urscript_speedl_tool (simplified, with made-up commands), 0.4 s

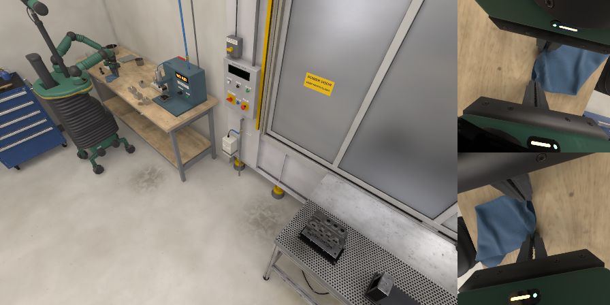R -1344 1328 2562, -6 100 -7, 62 9 78, 8. L -1416 1318 2627, 8 99 -12, -62 -4 -78, 2. Base. Camera 1442, -1 72 69, 100 1 0

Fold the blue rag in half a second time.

right: speedl(in_tool([0.000, -0.012, 0.000, 0.00, 0.00, 0.00]), a=5)
right: rq_move(243)
left: speedl(in_tool([0.000, 0.000, 0.000, 0.00, 0.00, 0.00]), a=5)
left: rq_move(255)
set_base([0.000, 0.000, 0.000])
